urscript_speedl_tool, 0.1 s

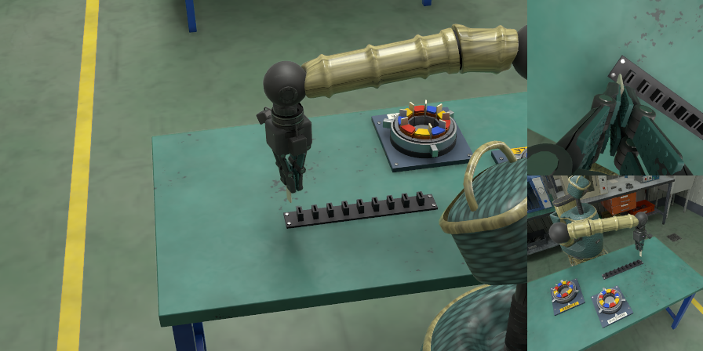R -7 1101 1403, 1 100 0, 91 0 42, 2. Base. Camera 1234, -4 61 79, 100 6 0

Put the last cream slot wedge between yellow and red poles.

speedl(in_tool([0.074, 0.249, -0.063, -0.01, 0.01, 0.63]), a=5)
rq_move(255)
set_base([0.000, 0.000, 0.00])
